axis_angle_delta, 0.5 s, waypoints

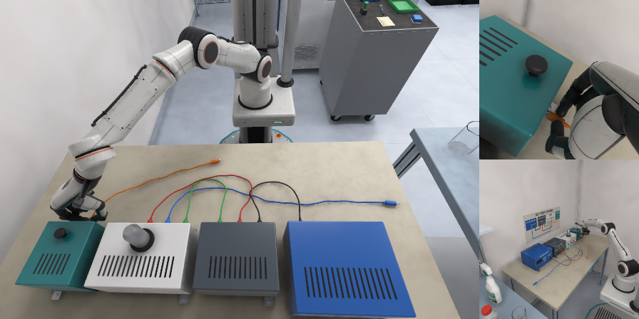R 711 -523 898, 19 4 -98, 9 -100 -2, 0, tips 26 51 155, 26 80 156, 9 65 89, -15 61 79, -31 59 72. Base. Camera 955 -2 1564, -58 -7 -81, -3 100 -6

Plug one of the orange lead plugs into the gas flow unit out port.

position: 0.6 0.0 0.0; rotation: -0.15 0.40 0.90 0.1; thumb: 0.2 1.6 -0.8; index: 0.2 -1.3 -0.6; middle: 0.0 -0.1 0.0; ring: 0.0 0.0 0.1; little: 0.1 0.1 -0.1
base: 0.0 0.0 0.0
